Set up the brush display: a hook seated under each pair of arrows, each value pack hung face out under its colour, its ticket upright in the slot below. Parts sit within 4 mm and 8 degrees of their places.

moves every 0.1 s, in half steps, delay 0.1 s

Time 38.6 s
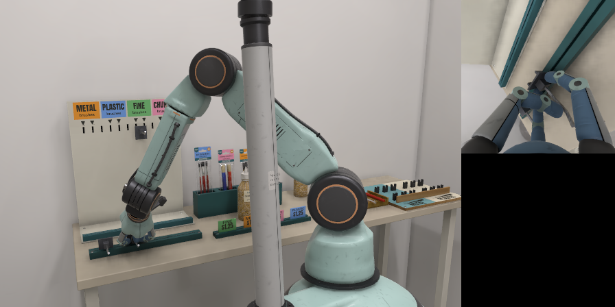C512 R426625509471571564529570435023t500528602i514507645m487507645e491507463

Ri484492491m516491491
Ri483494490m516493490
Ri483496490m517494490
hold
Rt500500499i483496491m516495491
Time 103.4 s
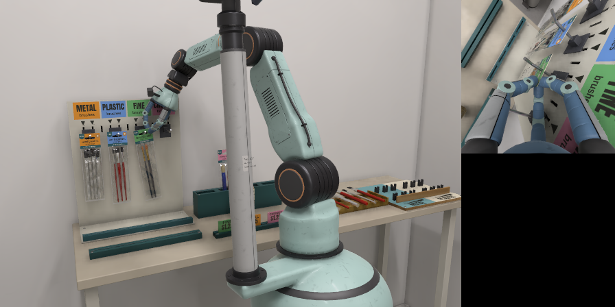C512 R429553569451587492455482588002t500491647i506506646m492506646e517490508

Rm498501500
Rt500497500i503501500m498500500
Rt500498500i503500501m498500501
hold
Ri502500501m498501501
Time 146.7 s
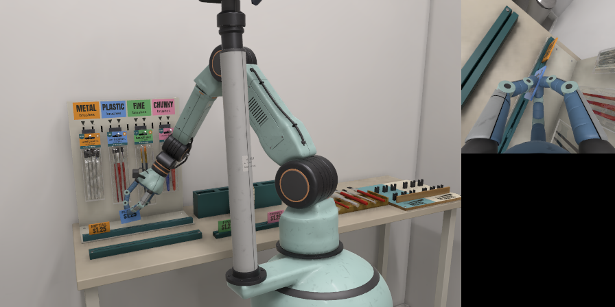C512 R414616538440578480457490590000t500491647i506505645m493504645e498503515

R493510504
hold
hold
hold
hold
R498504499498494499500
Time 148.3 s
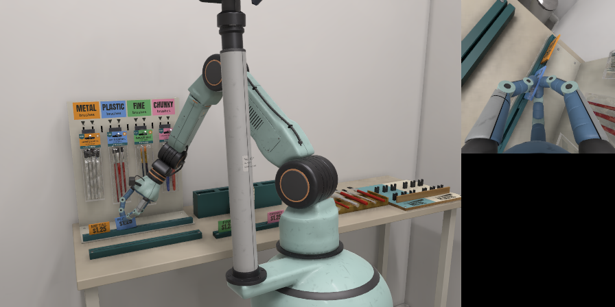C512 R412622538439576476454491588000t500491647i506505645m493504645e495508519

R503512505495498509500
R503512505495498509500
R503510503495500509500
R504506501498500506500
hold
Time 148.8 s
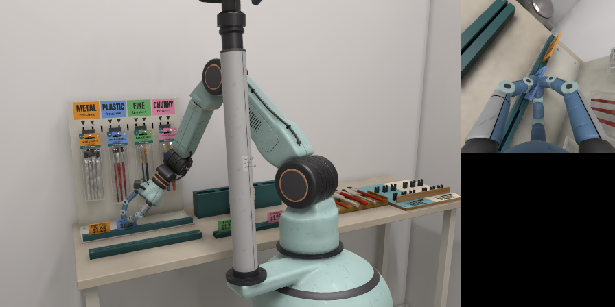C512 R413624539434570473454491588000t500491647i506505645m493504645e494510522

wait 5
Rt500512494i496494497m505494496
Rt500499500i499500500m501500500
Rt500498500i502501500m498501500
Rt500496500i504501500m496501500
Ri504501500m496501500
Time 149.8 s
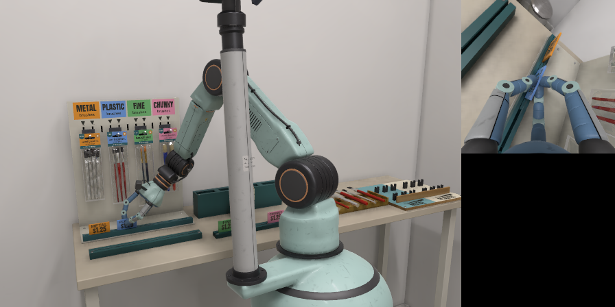C512 R413624539434570473454490588005t500488647i508507645m492506645e494510522

Ri503501500
Rt500498500m499500500
Ri501500501m499501501
Ri501500501m498501501
Ri502500501
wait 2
R503478503t500492499i508504500m492504500
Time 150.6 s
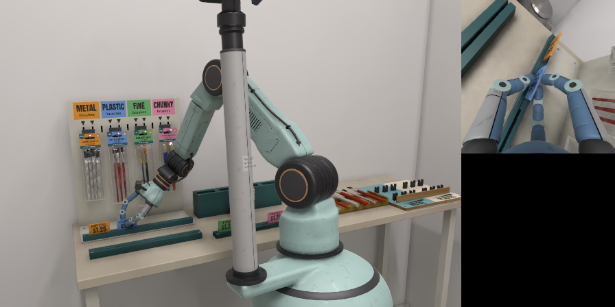C512 R413624539434570473454490588013t500485647i513507646m488507646e494510522

R508456500
R520444489
R536446477
R560456474498502499500
R580472478
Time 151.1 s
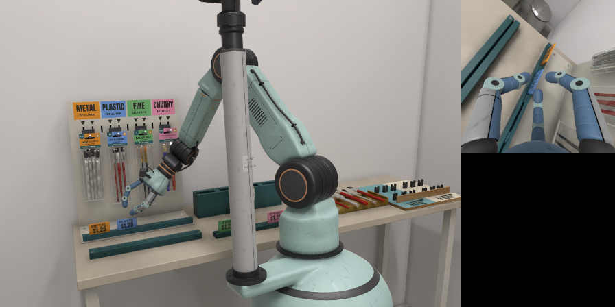C512 R423611535434570474455491589030t500477646i520511646m480511646e504500516

R591488489498502499500
R596498501
R596500508499502498500
R598500508
R598502506499500498500
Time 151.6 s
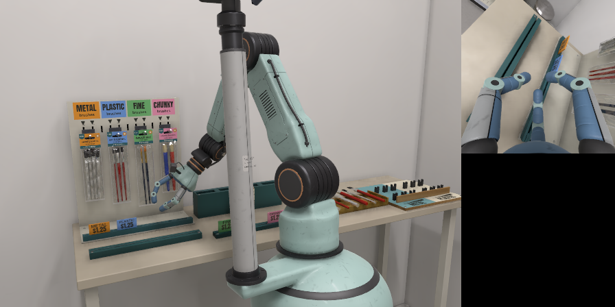C512 R450609535434570474457492590030t500477646i520511646m480511646e517492513

R600502509
R597502510499502498500
R598502508
R598502508499502498500
R598502508
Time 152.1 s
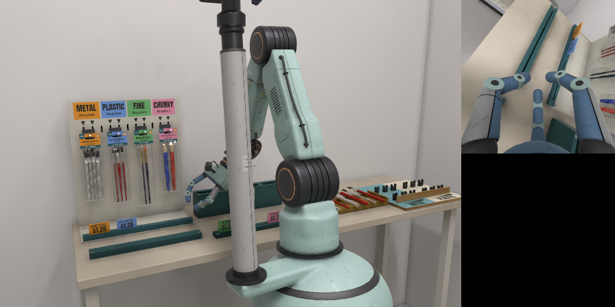C512 R474609536433570475458493591030t500477646i520511646m480511646e529489512

R598502508499502498500
R592502506
R579510507499500498500
R561520506
R536526504
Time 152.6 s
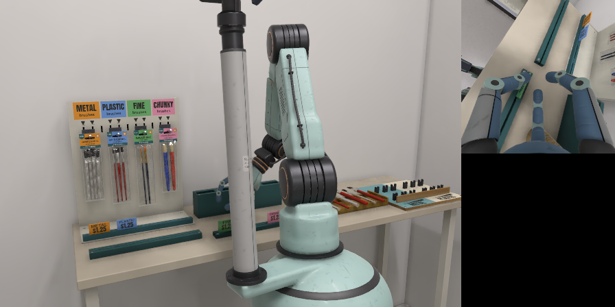C512 R497612538434570475459494591030t500477646i520511646m480511646e538489515

R514526502498500499500
R502518501
hold
R500500500501500498500
hold
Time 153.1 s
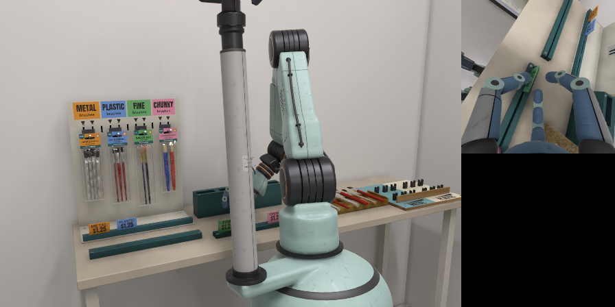C512 R498615538434570474459495591030t500477646i520511646m480511646e538491519

hold
R498512499t500504500i496498500m504498500
R494524498
R488532497t500504500i496498500m504498500
R487536496t500504500i496498500m504498500
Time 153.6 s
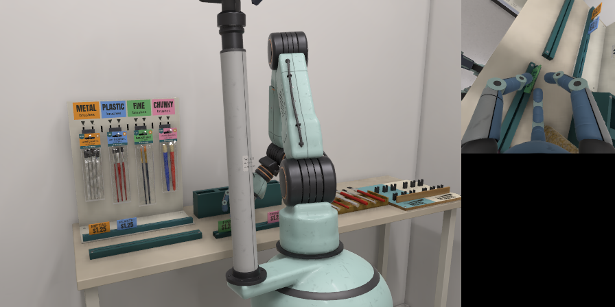C512 R496619537434571474459495591022t500481646i517510646m483509646e537493523

R490530497t500504500i496498500m504498500
R494520498t500504500i496498500m504498500
Rt500504500i496498500m504498500
Rt500504500i496498500m504498500
Rt500504500i496497500m504498500
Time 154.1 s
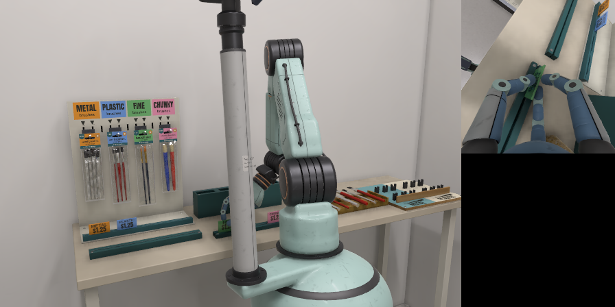C512 R495624537434571474459495591009t500488646i511507647m489506647e536496527

Rt500504500i496497500m504497500
Rt500499500i495497500m504497500
Ri495497500m501499500
Rt500501499i496497499m501499499
Rt500509496i492495494m509495494
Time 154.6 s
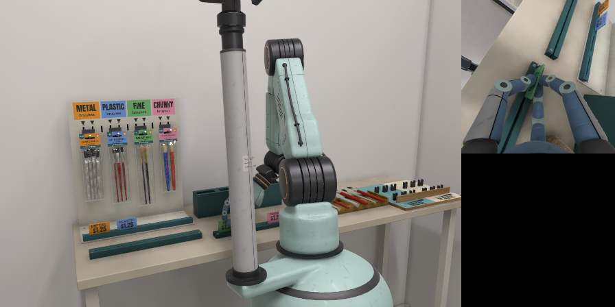C512 R495624537434571474459495591004t500487647i507504648m492505647e536496527

Rt500515493i485491488m517490489
Rt500519490i480488483m521488484
R500498500t500517491i481488485m520488485
R500488500
R500476500
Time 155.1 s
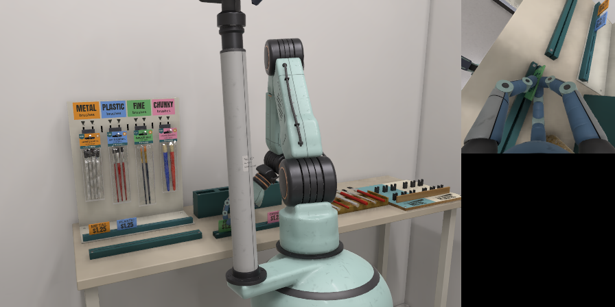C512 R495622537434571474459495591000t500490646i505504646m494504645e536496526

R500460500
R494446498
R472442502
R446448507501500498500
R422470510501500496500
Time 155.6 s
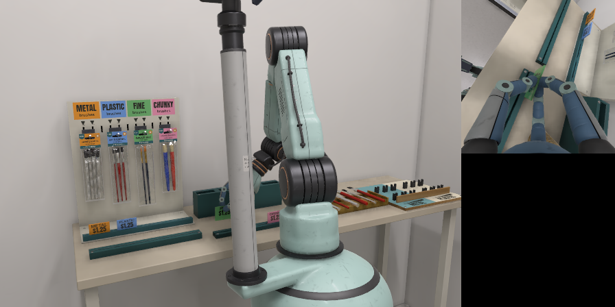C512 R487609538435572475459495591000t500490646i505504646m494504645e535488512

R409492511503500497500
R404504513503502497500
R404504513501502496500
R404504513
R406504514502502499500
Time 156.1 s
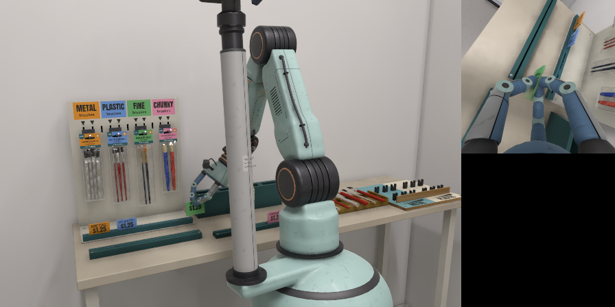C512 R464610541438575476459496591000t500490646i505504646m494504645e524490513

R404504513503502497500
R407506512503500497500
R410512515503502497500
R420518516
R437526517501500498500
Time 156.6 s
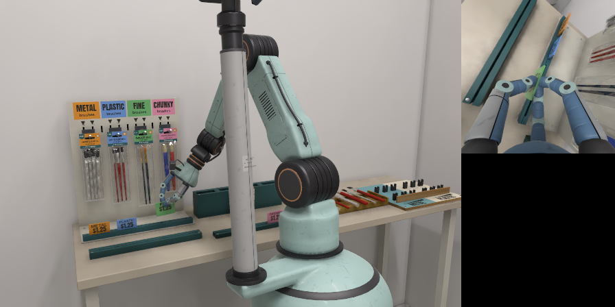C512 R439612545440577478460495592000t500490646i505504646m494504645e512496516

R456530516
R473526513
R485516508
R494508505
hold
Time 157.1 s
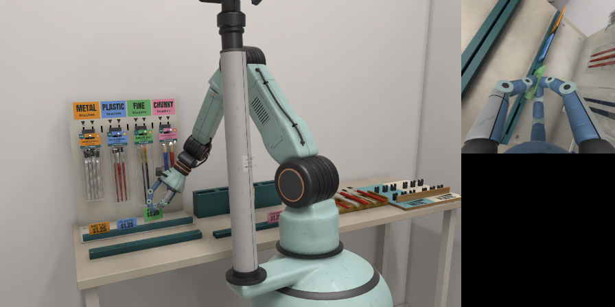C512 R432617548441578478459495591000t500490646i505504646m494504645e506501520

hold
R500500500
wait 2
R498504499500498500500
R498510499501496498500
R498512499
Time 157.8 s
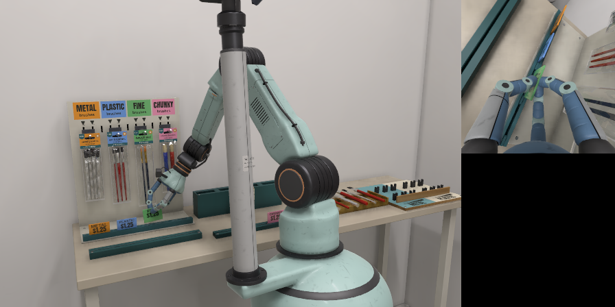C512 R432619548442578477458495591000t500490646i505504646m494504645e506502521

R499510498
R499508498
R498506499
R498504499
R498504499
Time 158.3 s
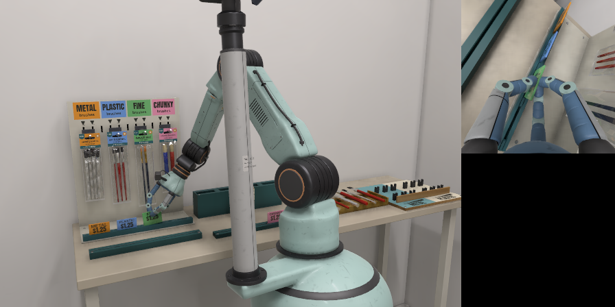C512 R431621548442578477458495591000t500490646i505504646m494504645e505503522

R498504499499500504500
R501506502496500505500
R503510503496500507500
R504512501495500509500
R506512502495500511500
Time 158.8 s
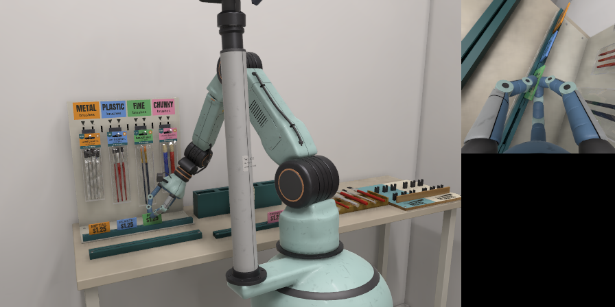C512 R432623548437574475458496591000t500490646i505504646m494504645e504505524

R505510504497500510500
hold
R500502500499500502500
R501502498
hold
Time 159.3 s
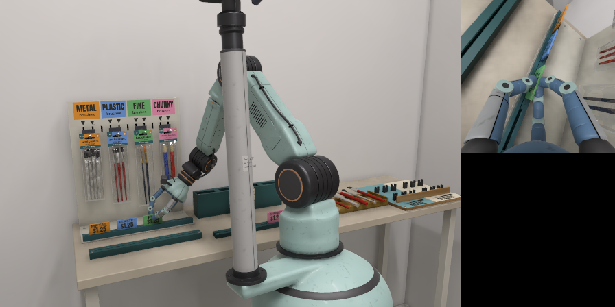C512 R432624548435571474459495591000t500490646i505504646m494504645e504507527

Rm519488486
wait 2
Rt500508496i490494494m510494494
Rt500501500i499500500m501500500
Rt500498500i502501500m498501500
Rt500496500i503502500m496502500
Ri503501499
hold
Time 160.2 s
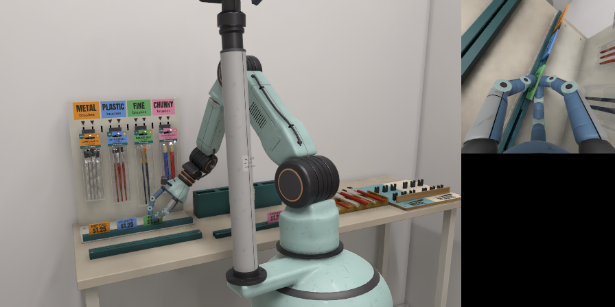C512 R432624548435571474459495591007t500486646i508506646m491506646e504507527

Ri503501500m497501500
Ri503501500
Ri503501501m497501501
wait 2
R503478503t500491500i508504500m492504500
R508454500
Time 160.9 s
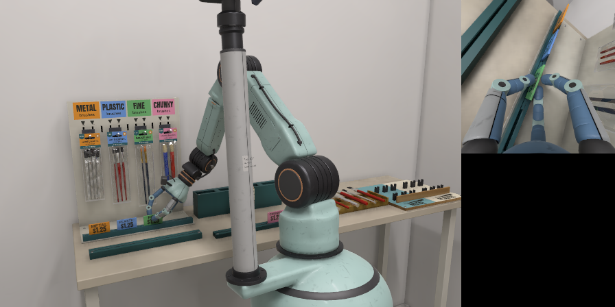C512 R433622548435571474458495591016t500484646i514508647m486508647e505506526

R522442488501500498500m494503500
R539444474501500496500
R561458464502500492500
R580472461502500492500
R591486467502500492500
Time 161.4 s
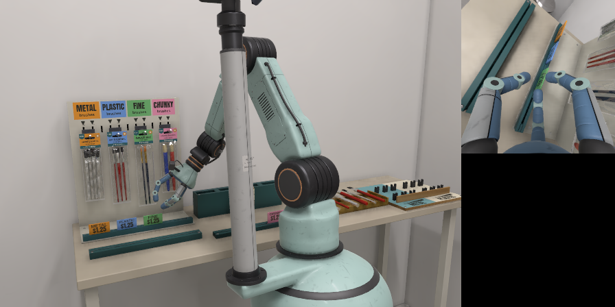C512 R446610541437574476459495591030t500477646i520511646m480511647e516493514

R598496473503500490500
R597500476503500490500
R600500480505500491500
R600500488505500491500
R602500495503500490500
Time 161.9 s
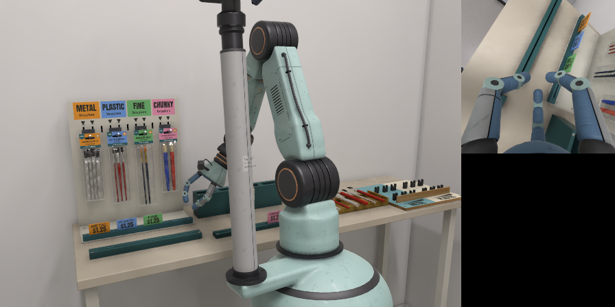C512 R475609535443580480459494591030t500477646i520511646m480511647e529486505

R600500507503500490500
R601500517503500488500
R598502527503500488500
R596502535503500490500
R594502540503500490500
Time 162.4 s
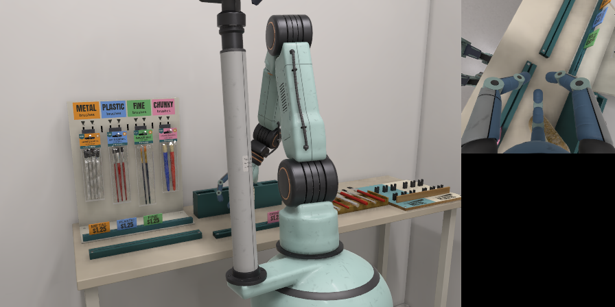C512 R500609540449584482459495591030t500477646i520511646m480511647e537484502

R594502542505500491500
R594502542505500489500
R594502540503500488500
R592502540503500490500
R589504539503500490500
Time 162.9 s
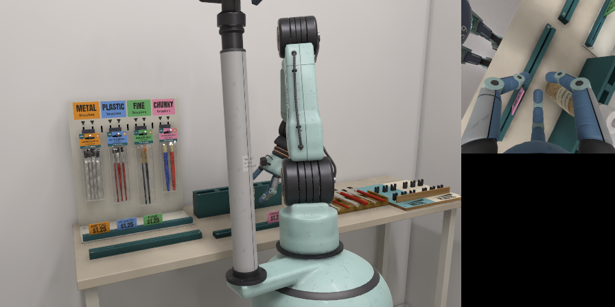C512 R525609551455588485459495591030t500477646i520511646m480511647e543485506

R575510535502500492500
R557518527504500495500
R535526517
R513526506501500496500
R503518503
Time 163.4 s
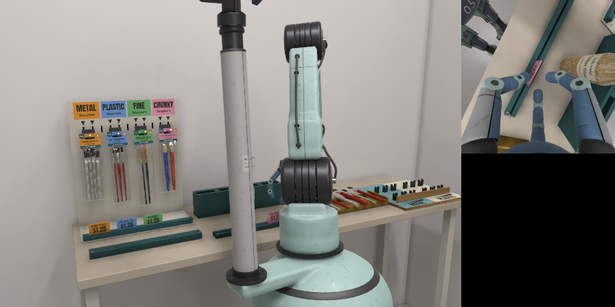C512 R538614556459590487459495591030t500477646i520511646m480511647e548488514

hold
R500500500
hold
hold
R496512499t500504500i496498500m504498500
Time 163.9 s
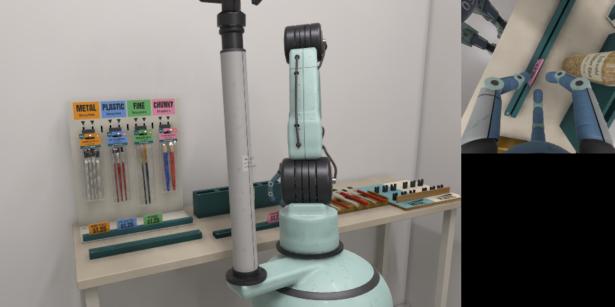C512 R538615556460591487459495591030t500477646i520511646m480511647e548488514

R491524495
R487534494t500504500i496498500m504497500
R487536494t500504500i496498500m505497500
R491530495t500504500i496498500
R494520498t500504500i496497500m505497500
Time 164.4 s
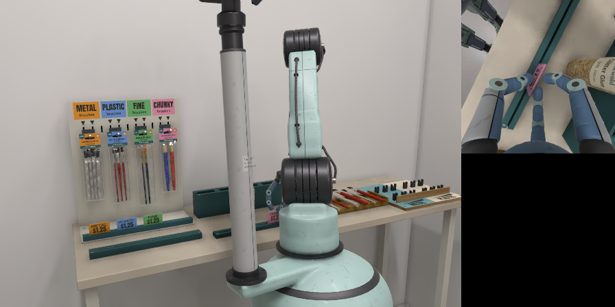C512 R536623555460591487459495591017t500483646i514509647m486508647e548491520

Rt500504500i496497500m505497500
Rt500504500i496497500m505497500
Rt500504500i496498500m505497500
Rt500504500i495498500m505497500
Rt500499500i495497500m503498499
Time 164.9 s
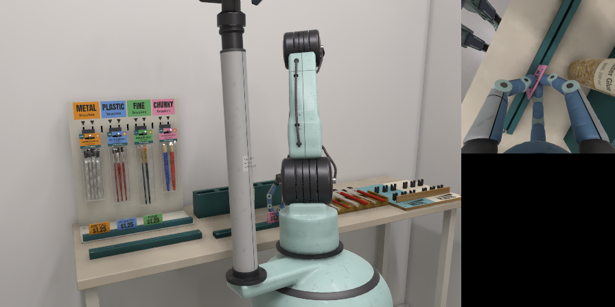C512 R535624555460591487459495591005t500488647i509506647m492505648e548492520

Ri495497500m501499499
Rt500505498i496497497m506496496
Rt500513494i488493491m514492491
Rt500518491i481489485m522488485
Rt500518490i480488484m522487483
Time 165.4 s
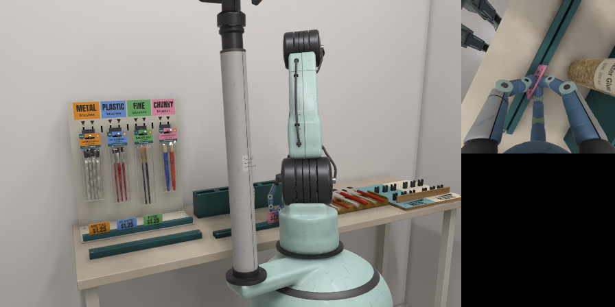C512 R535624555460591487459495591000t500489646i506504646m494504646e548492520

R500498500m522487484
R500488500
R500472500i481488485
R499454498
R493442496
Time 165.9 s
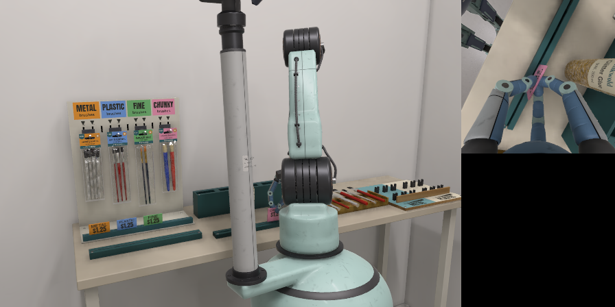C512 R535616555460591487459495591000t500490646i506504646m495503646e547489515

R467444484
R439454474
R417472463501500498500
R406490458501500496500
R402500456
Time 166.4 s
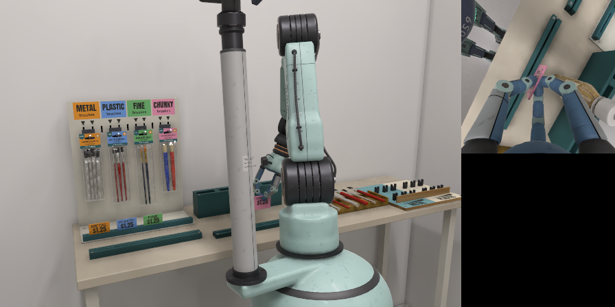C512 R518608547462592488459495591000t500490646i506504646m495503646e540483500

R402502458500500500500
R402502456501500498500
R402500458
R399502466499500498500
R398502478
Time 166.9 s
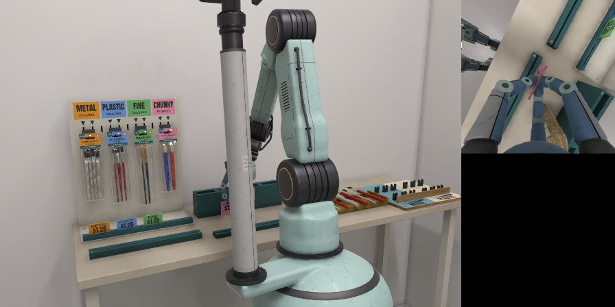C512 R492608537465593488459496591000t500490646i506504646m495503646e535482494

R396504498500500500500
R396504519501500498500
R402506542501500498500
R412508557501500498500
R419512564
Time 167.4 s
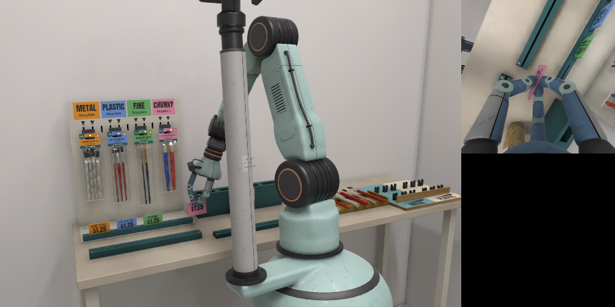C512 R465610544468594488458497591000t500490646i506504646m495503646e523487504

R428518560502500501500
R446526549
R461530539
R477524527500500500500
R487516517
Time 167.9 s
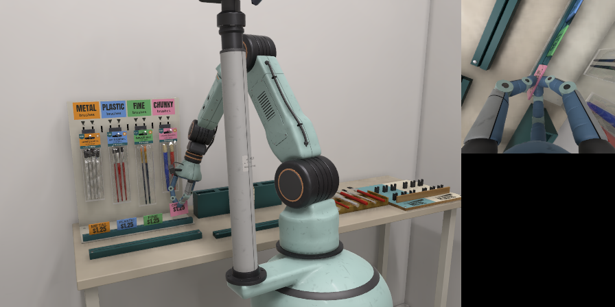C512 R452616556469594489458497591000t500490646i506504646m495503646e512496515

R494510507
hold
hold
hold
hold
R500504500503502497500
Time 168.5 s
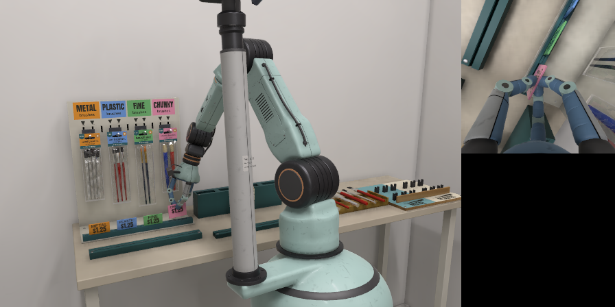C512 R451617557469594489458497591000t500490646i506504646m495503646e511497517

R500510500504502495500
R498512499
R498512499
R498510499
R499506498
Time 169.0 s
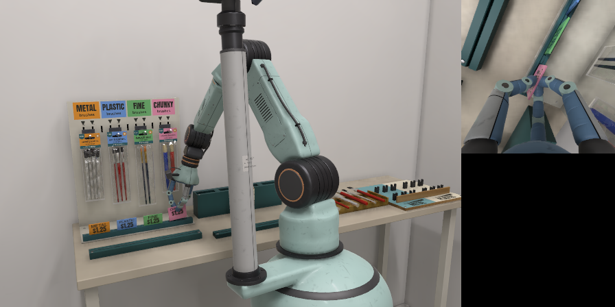C512 R451620557471595490459496591000t500490646i506504646m495503646e509498517

R499502498
R498502499
R498504499499500502500
R502508501498500506500
R503510503496500507500
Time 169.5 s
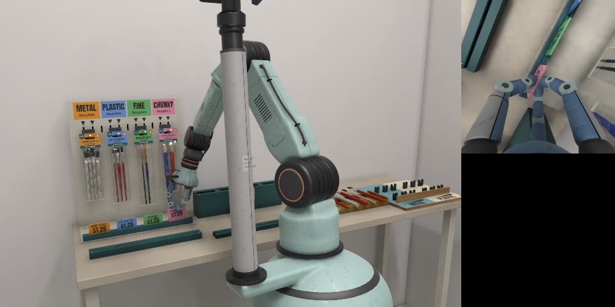C512 R450621556470595490459496591000t500490646i506504646m495503646e509498518

R505510504495500509500
R506510502495500509500
R506510502497500510500
R502506501498500506500
R502504501
